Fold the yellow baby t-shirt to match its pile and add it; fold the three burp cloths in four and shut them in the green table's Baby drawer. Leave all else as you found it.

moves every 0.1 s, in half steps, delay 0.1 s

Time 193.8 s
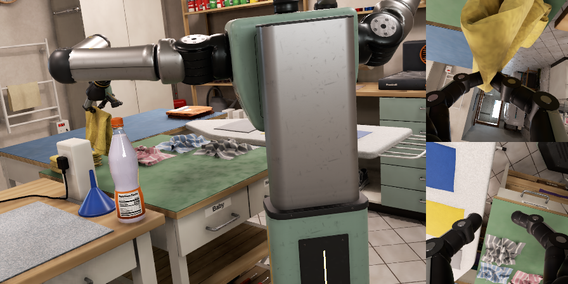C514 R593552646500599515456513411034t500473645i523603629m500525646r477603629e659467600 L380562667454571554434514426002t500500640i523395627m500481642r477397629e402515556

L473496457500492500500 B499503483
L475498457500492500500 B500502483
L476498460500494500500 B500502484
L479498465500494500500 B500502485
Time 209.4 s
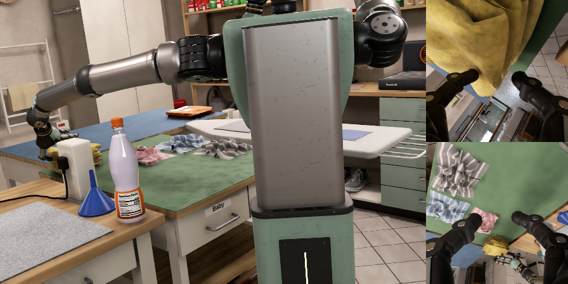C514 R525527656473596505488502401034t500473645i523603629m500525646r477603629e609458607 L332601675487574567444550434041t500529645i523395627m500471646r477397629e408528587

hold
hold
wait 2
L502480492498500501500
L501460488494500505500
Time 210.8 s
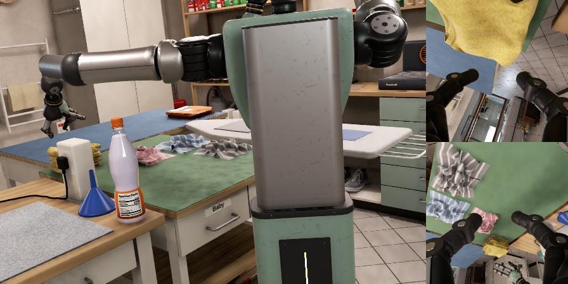C514 R525527656473596505488502401034t500473645i523603629m500525646r477603629e609458607 L344576674472581551437524427044t500532645i523395626m500471646r477397629e403517573

L562462493490500514500
L562468487495498509500
L564472481496498507500
L567474478498500508500
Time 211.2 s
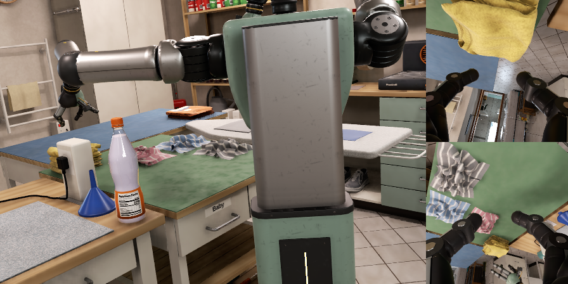C514 R525527656473596505488502401034t500473645i523603629m500525646r477603629e609458607 L357568672464582545435513425044t500532645i523395626m500471646r477397629e402517568

L565480477498500506500
L559486475498500506500
L548490478
L536494483497500503500
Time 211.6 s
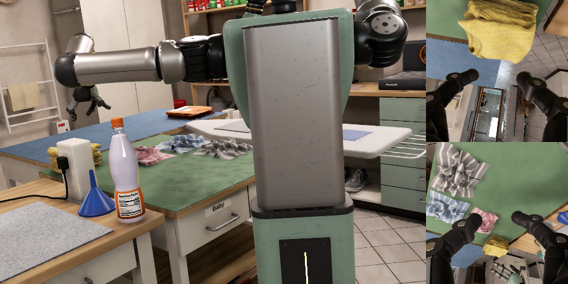C514 R525527656473596505488502401034t500473645i523603629m500525646r477603629e609458607 L371565667460580544435509425044t500532645i523395626m500471646r477397629e402517563

L517496490498500501500
hold
hold
hold
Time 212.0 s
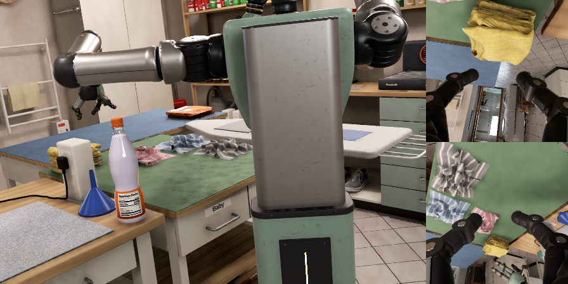C514 R525527656473596505488502401034t500473645i523603629m500525646r477603629e609458607 L373564666459580543435507425044t500532645i523395626m500471646r477397629e402517563

hold
hold
L502498499
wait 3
L508498500500502500500
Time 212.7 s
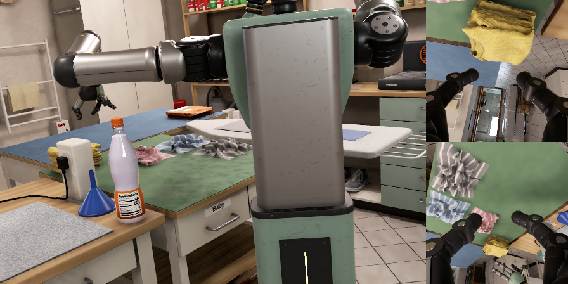C514 R525527656473596505488502401034t500473645i523603629m500525646r477603629e609458607 L373564666459580543435507425044t500532645i523395626m500471646r477397629e402517564

L533500516500510500500
L576504539496524499500
L627506558494540498500
L671508564490554497500
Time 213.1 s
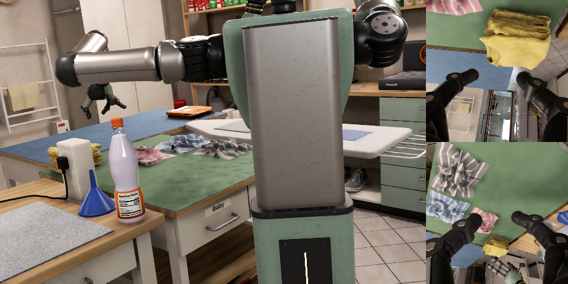C514 R525527656473596505488502401034t500473645i523603629m500525646r477603629e609458607 L389566675468582548422506437044t500532645i523395626m500471646r477397629e403517570

Re493502502 L706508558487566501500e518472574
Re495496496 L727510537483574501500e525456578
L754510509477588506500e534436585
L725514469476582512500e540434578
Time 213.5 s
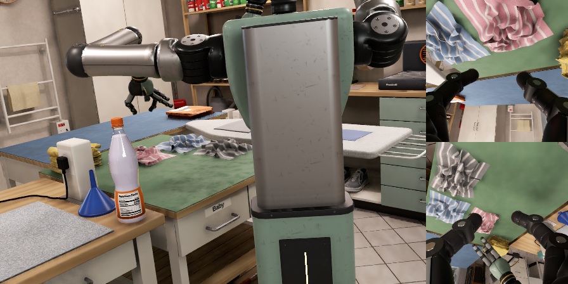C514 R525527656473596505488502401034t500473645i523603629m500525646r477603629e609457606 L437569684493588547401499486044t500533645i523395626m500471646r477397629e408508586

L680522440474574511500e540438562
L641524422471566513500e541436552
L597524418473554515500e539436538
L562520422475544514500e535446529
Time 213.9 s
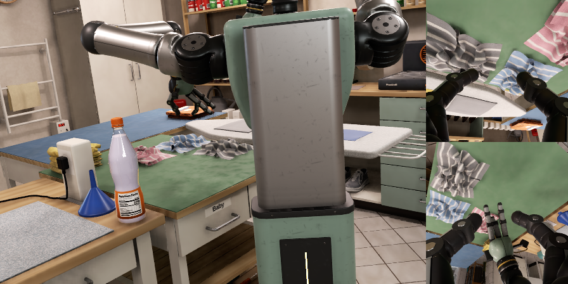C514 R525527656473596505488502401034t500473645i523603629m500525646r477603629e609457606 L469574669502595530407491536044t500533645i523395626m500471646r477397629e417494597

L537514438480530511500e526460518
L520508458488518507500e518474511
L508502479495508503500
hold
